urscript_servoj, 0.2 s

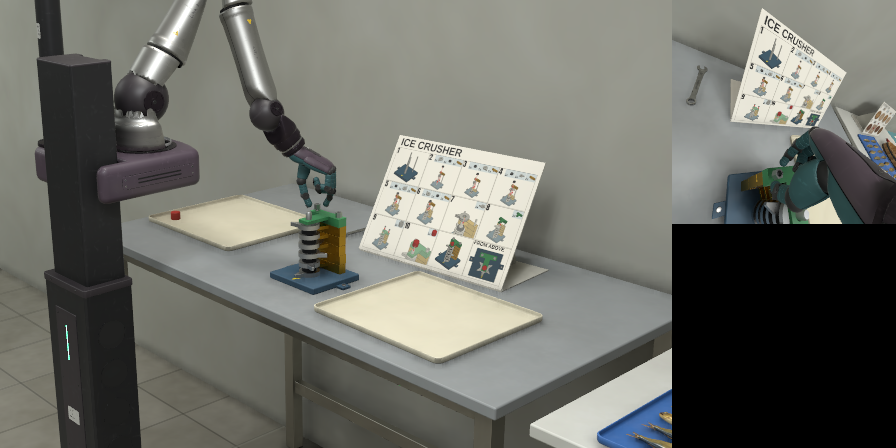R joints 5 37 -35 135 -32 -28 41, 375 -214 168, -1 -1 -100, 82 -57 -1, 13, tips 15 27 124, 15 66 125, 6 43 74, -10 41 66, -22 40 59. Torso joints 860. Base. Camera -1142 -1862 813, 66 69 -30, 72 -69 0
servoj([0.0787, 0.6413, -0.6039, 2.3492, -0.5513, -0.4860, 0.7229])
rq_move(221)
set_thumb([0.015, 0.027, 0.124])
set_index([0.015, 0.066, 0.125])
set_middle([0.006, 0.043, 0.074])
set_ring([-0.010, 0.041, 0.066])
set_little([-0.022, 0.040, 0.059])
set_torso([0.860])
set_base([0.000, 0.000, 0.0000])

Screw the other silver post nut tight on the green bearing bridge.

servoj([0.3600, 0.6480, -0.5205, 2.2588, -1.1893, -0.7228, 0.6704])
rq_move(222)
set_middle([0.006, 0.043, 0.075])
set_ring([-0.010, 0.041, 0.065])
set_base([0.000, 0.000, -0.0002])
